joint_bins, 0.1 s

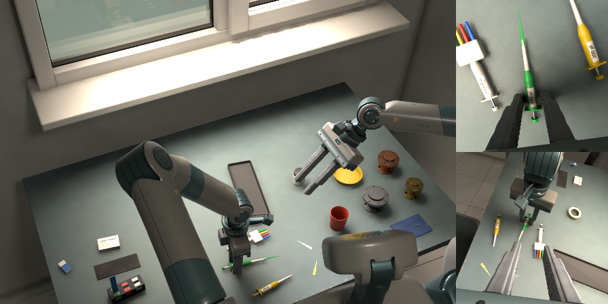R joints 112 51 -106 111 -50 55 -51, 546 -115 1000, -4 64 -76, 99 15 7, 36. L joints 116 12 -141 115 101 -40 173, 512 85 764, 0 0 -100, -100 6 0, 30. Torso joints 597. Camera -414 412 2231, 66 -22 -72, -31 -95 0

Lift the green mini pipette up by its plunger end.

128 128 128 128 128 128 128 72 128 128 128 128 128 128 128 0 128
